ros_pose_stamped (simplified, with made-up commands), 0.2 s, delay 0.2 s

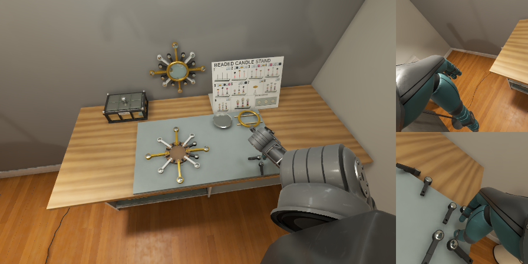R 22 -563 65, 0 1 -100, -87 -49 -1, 11, tips 15 29 124, 15 65 126, 6 44 74, -10 40 66. L 548 119 443, 0 0 -100, -100 0 0, 96, tips 15 12 123, 21 -106 124, 4 -106 125, -13 -107 122. Base. Head -68 54. Camera 188 -68 815, 22 -55 -81, -93 -38 0
right_pose: {position: {x: 0.0223, y: -0.5631, z: 0.0645}, orientation: {x: -0.863, y: 0.505, z: 0.000, w: 0.004}}
right_gripper: {position: 0.0106}
right_thumb: {thumb_x: 0.0147, thumb_y: 0.0286, thumb_z: 0.1245}
right_index: {index_x: 0.0154, index_y: 0.0645, index_z: 0.1256}
right_middle: {middle_x: 0.0063, middle_y: 0.0439, middle_z: 0.0741}
right_ring: {ring_x: -0.0099, ring_y: 0.0402, ring_z: 0.0657}
left_pose: {position: {x: 0.5480, y: 0.1192, z: 0.4428}, orientation: {x: 0.707, y: -0.707, z: 0.000, w: 0.000}}
left_gripper: {position: 0.0960}
left_thumb: {thumb_x: 0.0150, thumb_y: 0.0120, thumb_z: 0.1231}
left_index: {index_x: 0.0211, index_y: -0.1056, index_z: 0.1242}
left_middle: {middle_x: 0.0040, middle_y: -0.1062, middle_z: 0.1253}
left_ring: {ring_x: -0.0126, ring_y: -0.1069, ring_z: 0.1215}
base: {forward: 0.0000, left: 0.0000, turn_left: 0.000}
head: {pan: -1.184, tilt: 0.940}

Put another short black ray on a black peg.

right_pose: {position: {x: -0.0484, y: -0.5727, z: 0.0562}, orientation: {x: -0.757, y: 0.653, z: 0.000, w: 0.001}}
right_gripper: {position: 0.0102}
right_thumb: {thumb_x: 0.0149, thumb_y: 0.0289, thumb_z: 0.1245}
right_index: {index_x: 0.0152, index_y: 0.0646, index_z: 0.1257}
right_middle: {middle_x: 0.0063, middle_y: 0.0438, middle_z: 0.0741}
right_ring: {ring_x: -0.0099, ring_y: 0.0399, ring_z: 0.0655}
left_pose: {position: {x: 0.5479, y: 0.1191, z: 0.4423}, orientation: {x: 0.707, y: -0.707, z: 0.000, w: 0.000}}
